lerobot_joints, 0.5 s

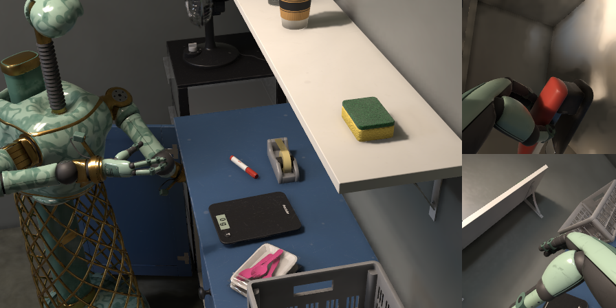R joints 124 55 68 117 0 18 21, 462 -39 1077, 20 98 6, 98 -20 1, 81, tips 13 -10 103, 18 89 104, 3 90 105. L joints 60 -7 -33 113 27 70 29, 207 401 577, -11 47 -87, -90 -41 -11, 25, tips 13 -21 104, 18 -56 105, 4 -60 105. Torso joints 544. Camera 1435 -872 1907, -55 63 -55, 77 63 -4
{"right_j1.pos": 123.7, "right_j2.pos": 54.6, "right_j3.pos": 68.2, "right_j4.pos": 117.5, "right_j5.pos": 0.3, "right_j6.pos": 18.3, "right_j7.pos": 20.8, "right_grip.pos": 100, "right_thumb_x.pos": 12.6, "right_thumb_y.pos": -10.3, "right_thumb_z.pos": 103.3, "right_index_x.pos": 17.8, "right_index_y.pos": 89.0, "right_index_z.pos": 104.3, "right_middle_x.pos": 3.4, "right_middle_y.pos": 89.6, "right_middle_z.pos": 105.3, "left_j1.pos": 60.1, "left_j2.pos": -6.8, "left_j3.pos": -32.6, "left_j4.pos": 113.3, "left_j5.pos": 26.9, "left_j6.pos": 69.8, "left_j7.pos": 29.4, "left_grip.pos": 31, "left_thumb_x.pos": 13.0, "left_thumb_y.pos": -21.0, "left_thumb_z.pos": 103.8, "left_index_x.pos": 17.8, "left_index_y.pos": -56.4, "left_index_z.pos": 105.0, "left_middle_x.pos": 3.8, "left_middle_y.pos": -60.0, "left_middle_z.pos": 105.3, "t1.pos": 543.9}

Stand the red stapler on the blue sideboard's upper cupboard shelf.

{"right_j1.pos": 123.8, "right_j2.pos": 54.7, "right_j3.pos": 68.2, "right_j4.pos": 117.6, "right_j5.pos": 0.3, "right_j6.pos": 18.4, "right_j7.pos": 20.8, "right_grip.pos": 100, "right_thumb_x.pos": 12.6, "right_thumb_y.pos": -10.3, "right_thumb_z.pos": 103.3, "right_index_x.pos": 17.8, "right_index_y.pos": 89.0, "right_index_z.pos": 104.3, "right_middle_x.pos": 3.4, "right_middle_y.pos": 89.6, "right_middle_z.pos": 105.3, "left_j1.pos": 53.1, "left_j2.pos": -4.2, "left_j3.pos": -27.6, "left_j4.pos": 81.0, "left_j5.pos": 59.8, "left_j6.pos": 45.6, "left_j7.pos": 6.3, "left_grip.pos": 12, "left_thumb_x.pos": 13.0, "left_thumb_y.pos": -42.0, "left_thumb_z.pos": 97.8, "left_index_x.pos": 17.4, "left_index_y.pos": -42.6, "left_index_z.pos": 101.0, "left_middle_x.pos": 4.2, "left_middle_y.pos": -50.3, "left_middle_z.pos": 102.4, "t1.pos": 544.0}
